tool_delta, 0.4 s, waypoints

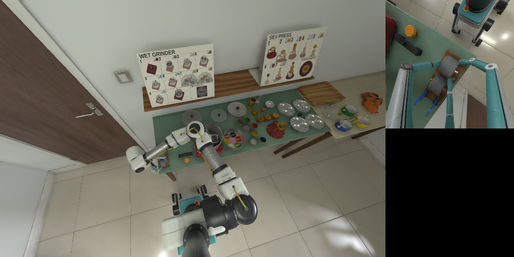R -229 971 252, 33 94 8, -91 34 -23, 52, tips 0 -30 199, 29 17 199, -29 17 199. Base. Camera 1015, 0 87 49, 100 0 0

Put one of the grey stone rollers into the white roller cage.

R499480469500500500485t500513497i484490496m518489495 B500500500
